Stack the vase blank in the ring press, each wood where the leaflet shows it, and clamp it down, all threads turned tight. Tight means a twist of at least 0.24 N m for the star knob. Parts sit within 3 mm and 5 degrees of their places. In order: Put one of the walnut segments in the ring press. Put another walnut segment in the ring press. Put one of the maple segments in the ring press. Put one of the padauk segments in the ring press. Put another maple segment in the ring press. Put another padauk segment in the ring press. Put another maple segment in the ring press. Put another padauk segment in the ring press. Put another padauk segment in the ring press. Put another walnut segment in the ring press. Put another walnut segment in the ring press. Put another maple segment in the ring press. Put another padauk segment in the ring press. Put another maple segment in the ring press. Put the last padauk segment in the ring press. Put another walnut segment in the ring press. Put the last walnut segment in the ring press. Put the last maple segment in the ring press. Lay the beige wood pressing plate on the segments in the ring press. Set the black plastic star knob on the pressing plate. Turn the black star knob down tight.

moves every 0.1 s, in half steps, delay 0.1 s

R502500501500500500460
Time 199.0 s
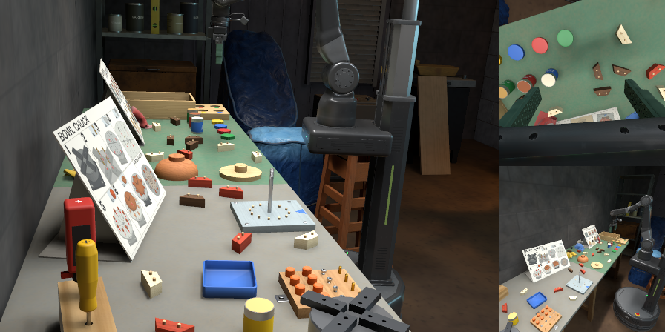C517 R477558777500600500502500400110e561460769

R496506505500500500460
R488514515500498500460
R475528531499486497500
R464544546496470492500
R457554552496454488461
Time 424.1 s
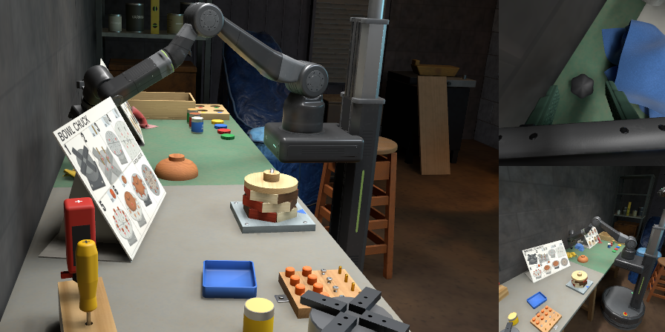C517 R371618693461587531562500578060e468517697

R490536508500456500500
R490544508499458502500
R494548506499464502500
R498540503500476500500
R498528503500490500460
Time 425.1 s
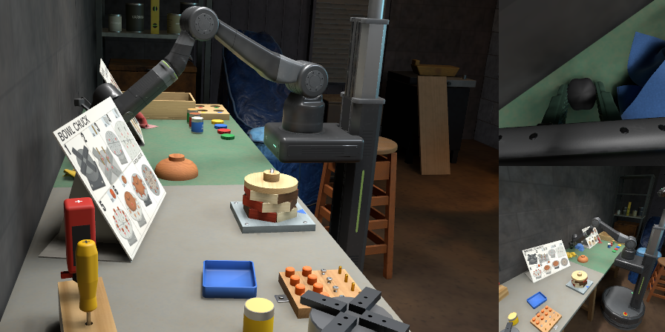C517 R369630695453586517534500594034e465520701

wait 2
R502482501
R504460500
R514430492
R530410481500498500500
R557414462501492498500
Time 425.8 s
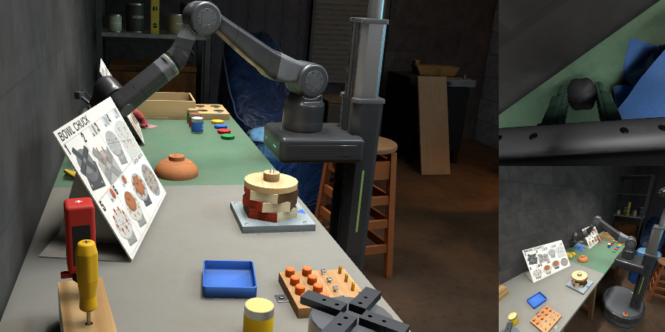C517 R372617692452586517533500594034e470510701

R579430444501488498500
R593450432500484500500
R598468428500480500500
R602480425498476499500
R604484426498474499500
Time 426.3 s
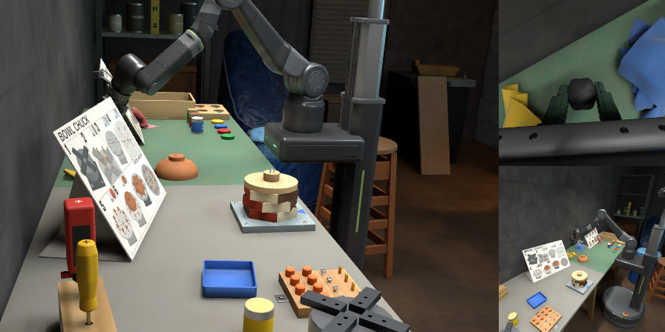C517 R397604673450586509517500599034e488492695

R604486426500474500500
R605486425500474500500
R605486425498472499500
R604488426499472497500
R604488426501474498500
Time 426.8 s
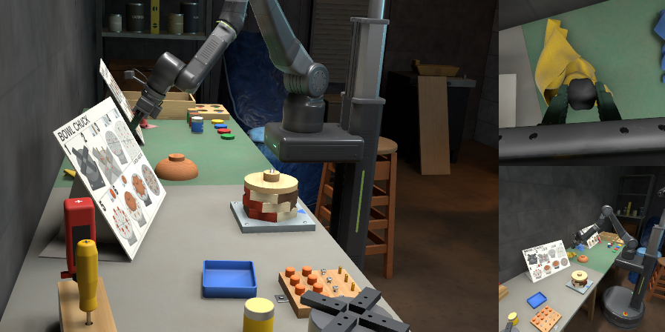C517 R422601654449586497494500600034e505483690

R603486424500474500500
R605486425498472499500
R605486425498472499500
R606486426498474499500
R605486425498474499500
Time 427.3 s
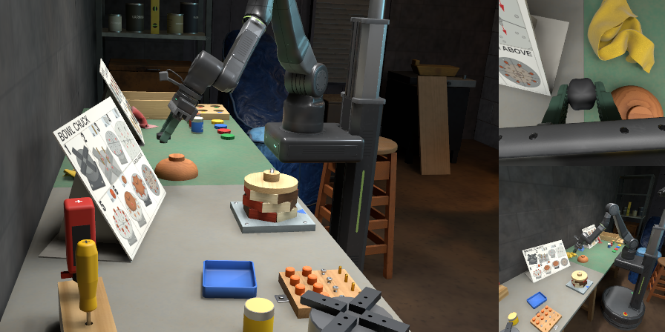C517 R454597630452586483466500594034e521478685

R604486426500472500500
R605486427501472498500
R605486427499474497500
R605486425498474499500
R605486425500474500500
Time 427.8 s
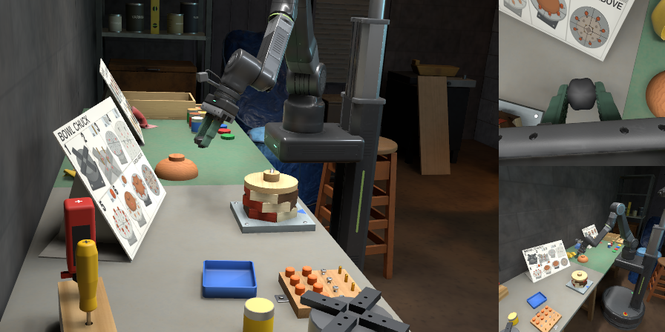C517 R479594610458586473446500584034e536477680

R605488427500476500500
R605488427498478499500
R603490428498482499500
R598494432500488500500
R587502440500492500500
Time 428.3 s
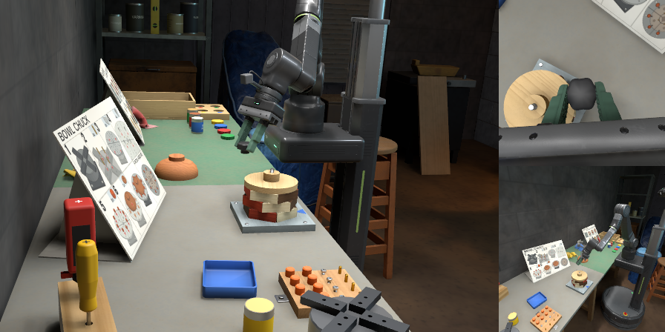C517 R510591587464586465429499571034e550479673

R562508458
R534514478
R514508492
hold
hold
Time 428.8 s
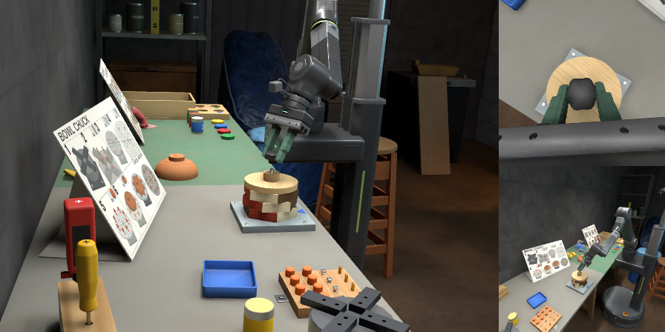C517 R520594580465586464428500570034e554483669

hold
R499500502
hold
R496500502
hold
hold
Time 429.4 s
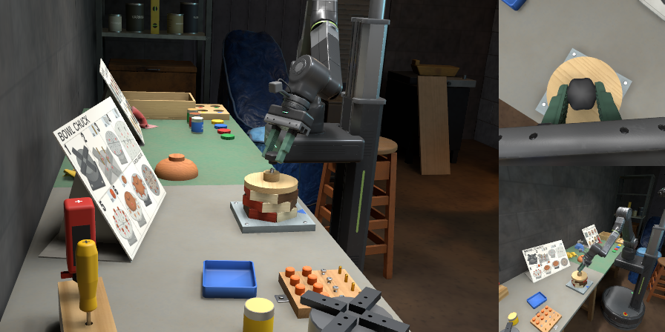C517 R519594580465586464428500570034e554483669

hold
R501506503
R501512503
R499514502499498497500
R499512502
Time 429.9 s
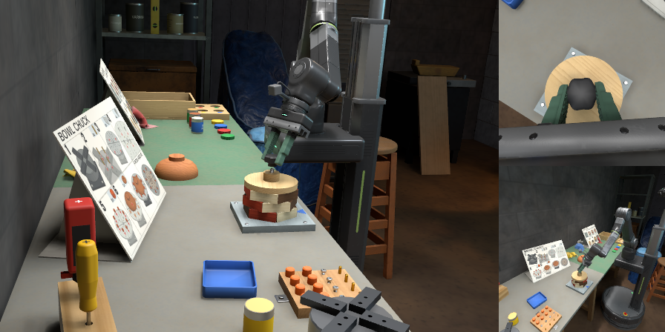C517 R519597580466587464428501569034e553484668

R499510502500500500500
R502510501
hold
hold
R498502503500510500500
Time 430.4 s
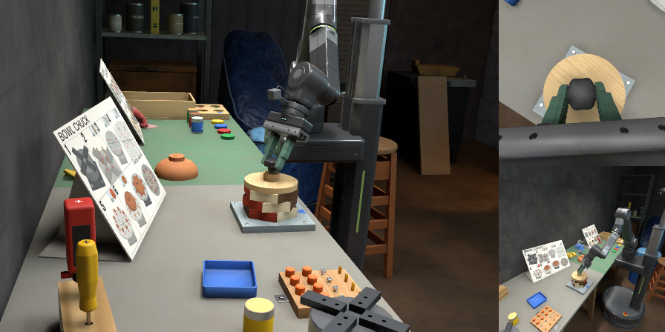C517 R519598580465586464428500569034e553485667

R498502503500522500500
R498502503500538500500
R497502505500550500500
R497502505500556500500
R499502506500558500500
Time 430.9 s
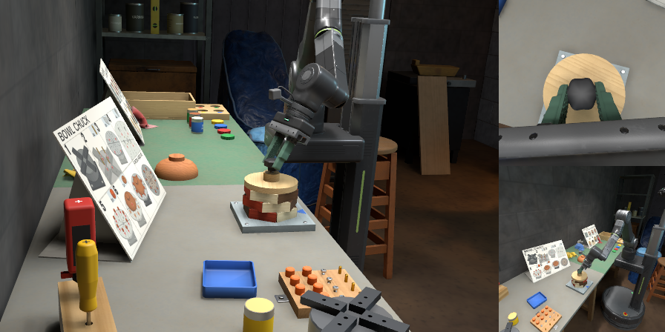C517 R519598581454586479458500591034e557489663

R499502506500558500500
R499502506500558500500
R499502506500558500500
R499502506498554499500
R499502506498542499500
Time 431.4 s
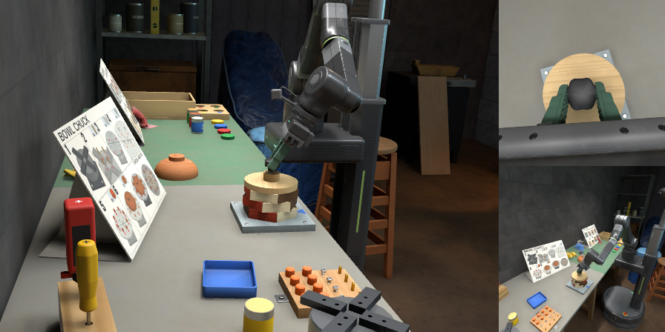C517 R519598581450587507514500599034e559498655

R500502504500528500517
R500502504500514500500
hold
R500502504500502500500
hold
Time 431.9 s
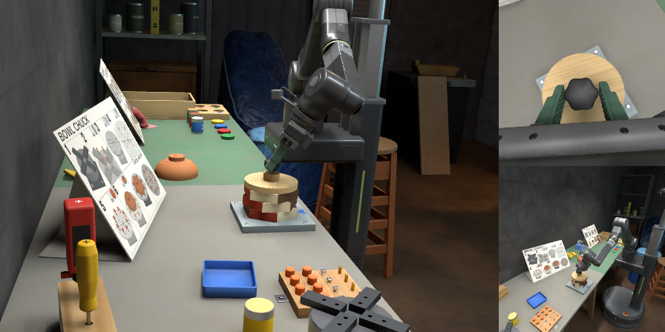C517 R519599582451586512524500597051e559501653

hold
R500498500498498499500
R500498500499490495500
R499498502498478487500
R500498500499456478500
R503498499500438468500
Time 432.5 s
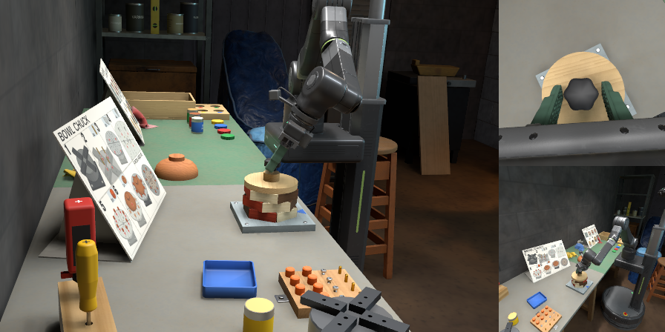C517 R519599581456590505511500599051e557496657

R502496501505426464500
R502496501509422461500
R504496500514424464500
R504496500518430469500
R503496502515448479500
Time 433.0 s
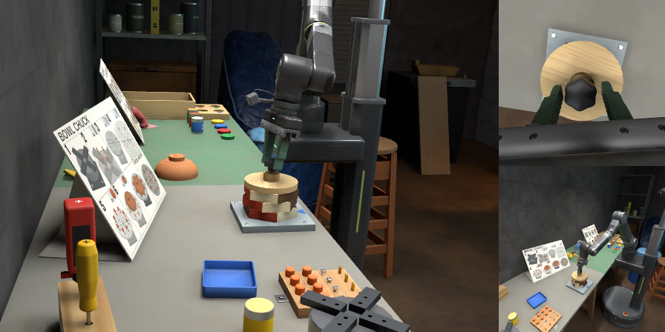C517 R520598581491599494444500583051e547492660

R501496503510468487460
R501496503506484494460
R501498503501496498460
hold
R501498503500500500460
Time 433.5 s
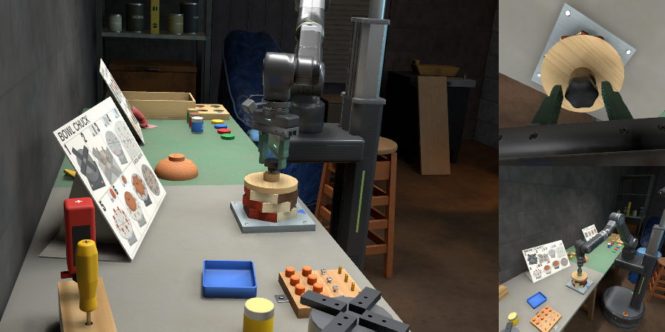C517 R520598581500600500428501569038e546494659

R501498503500500500490
R501498503500500500490
R501498503500500500490
hold
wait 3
R501498503500546500500
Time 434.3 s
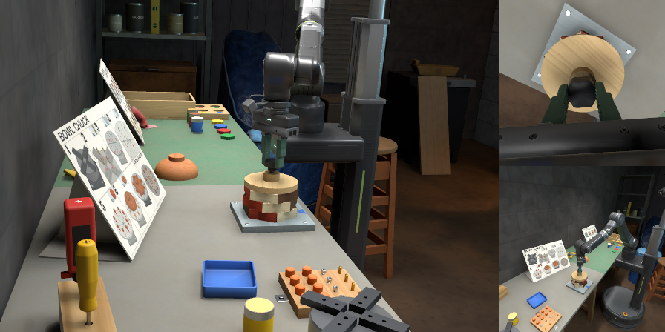C517 R520598581500600500431500573034e546494659

R499498502500592500500
R499498502500606500500
R501498503500606500500
R501498503500606500500
R501498503500606500500
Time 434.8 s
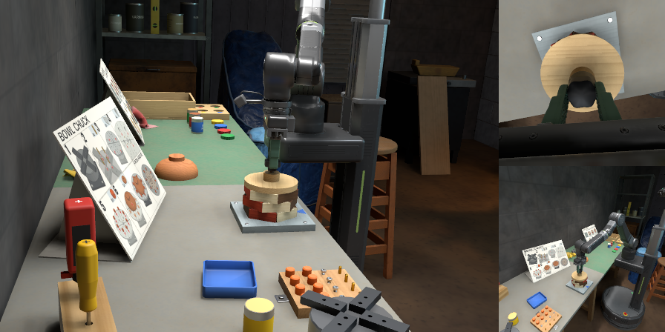C517 R520598581500600500515500599034e546494659

R501498503500606500500
R499498502500608500500
R499498502500608500500
R499498502500606500500
R499498502500606500500
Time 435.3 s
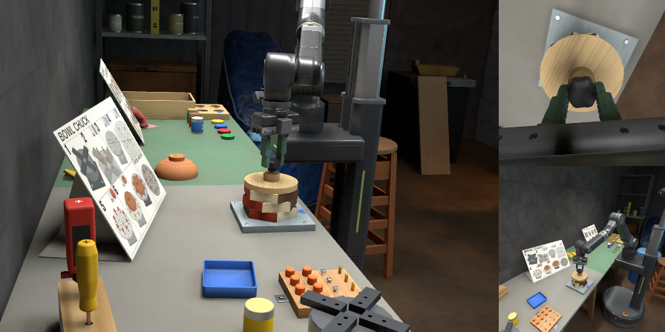C517 R520598581500600500596500529034e546494659

R499498502500606500500
R499498502500608500500
R499498502500608500500
R499498502500606500500
R499498502500606500500
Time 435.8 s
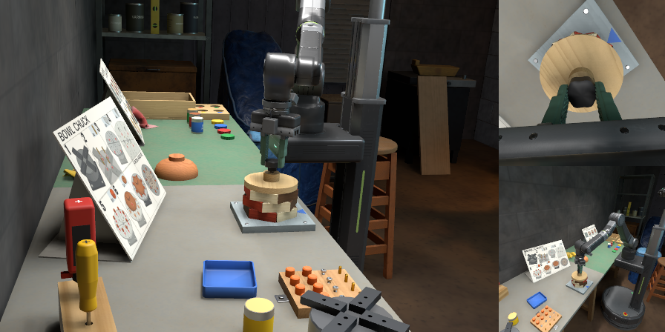C517 R520598581500600500581500441034e546494658

R499498502500606500500
R499498502500608500500
R499498502500608500500
R499498502500606500500
R498498503500606500500
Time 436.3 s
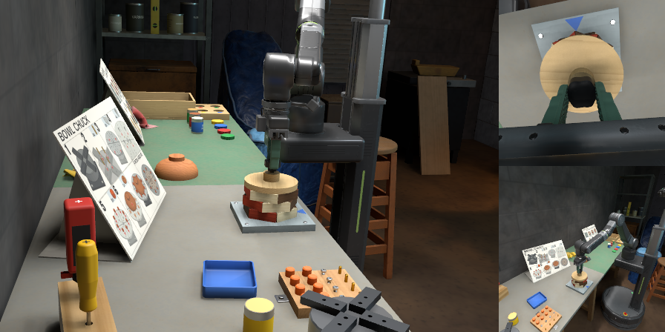C517 R520598581500600500491501400034e546494658

R498498503500608500500
R498498503500608500500
R499498502500606500500
R501498503500606500500
R501498503500600500500
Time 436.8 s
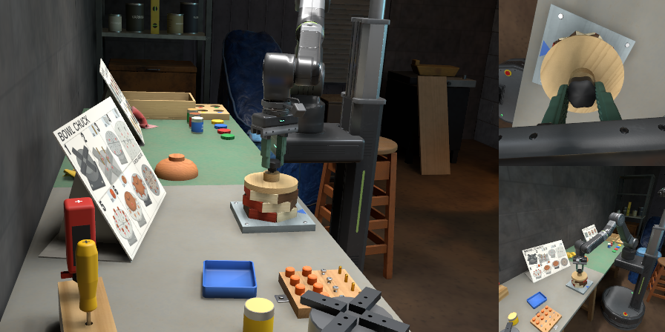C517 R520598581501600500410500456034e545494659

R498498503500562500500
hold
hold
hold
R501498503500500500515
hold
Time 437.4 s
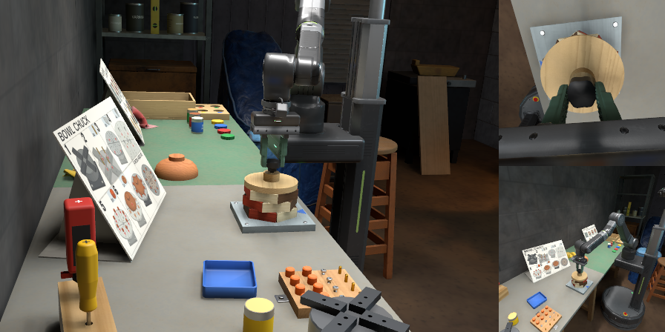C517 R520598581500600500402500483034e545494659

hold
hold
R499500502500476500500
R499500502500432500500
R501498503500404500500
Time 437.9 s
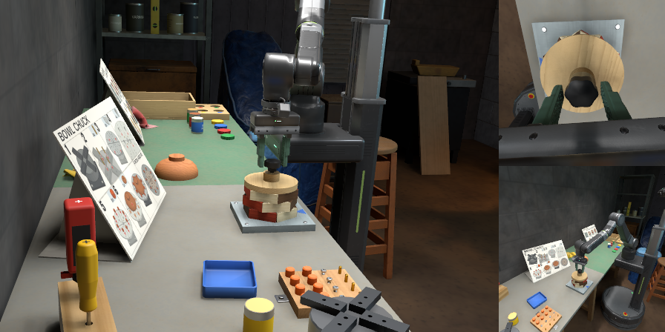C517 R520598581501600500413501451049e545494659

R501498503500396500500
R501498503500396500500
R499498502500396500500
R499498502500396500500
R501498503500396500500
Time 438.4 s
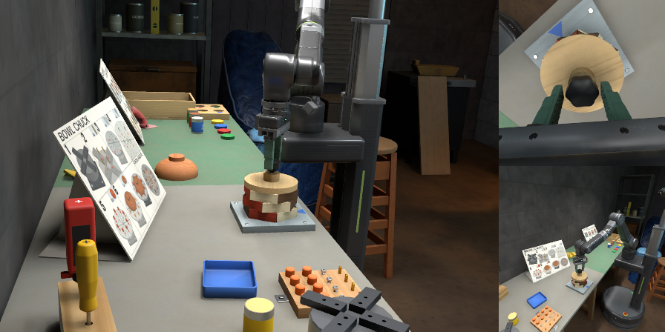C517 R520598581500600501495501400049e545494658

R501500503500394500500
R502498501500394500500
R500498500500396500500
R499498502500396500500
R499500502500396500500
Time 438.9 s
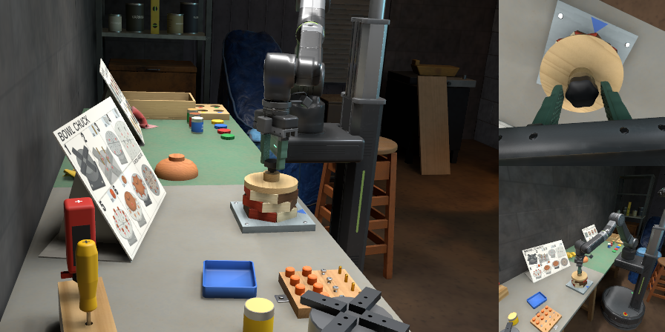C517 R520598581500600500582501443049e546494658

R501498503500396500500
R501498503500396500500
R501498503500396500500
R499498502500394500500
R499498502500394500500
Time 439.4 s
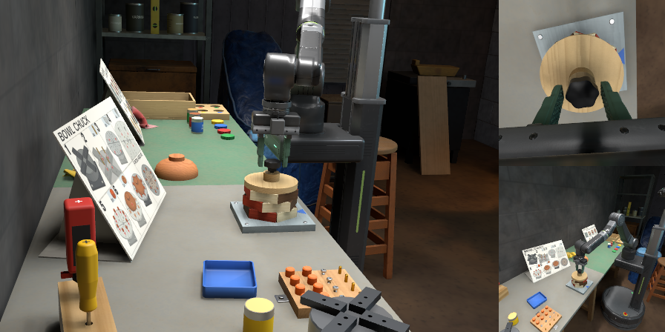C517 R520598581500600500596500529049e546494659

R501498503500396500500
R501498503500396500500
R502498501500396500500
R499500502500396500500
R501500503500396500500
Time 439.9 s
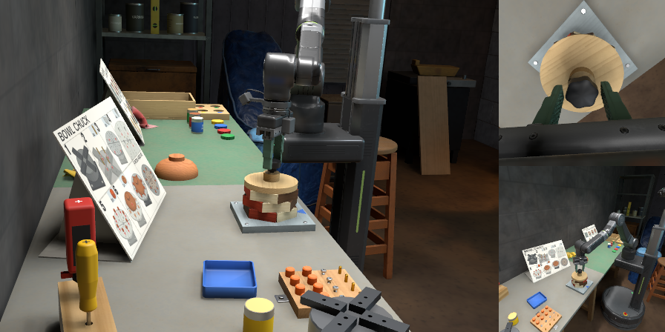C517 R520598581500600500527500596049e546494659

R501498503500396500500
R502498501500394500500
R499498502498394499500
R499498502498420499500
R501498503500464500500
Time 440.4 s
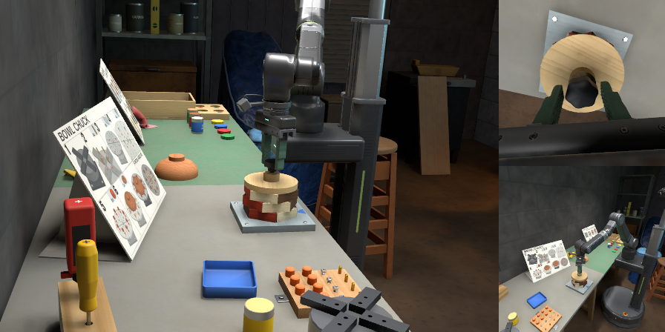C517 R520598581500600500436500577049e545494659

hold
hold
R499498502500500500460
R499498502500500500460
R499498502500500500460
R501498503500500500460
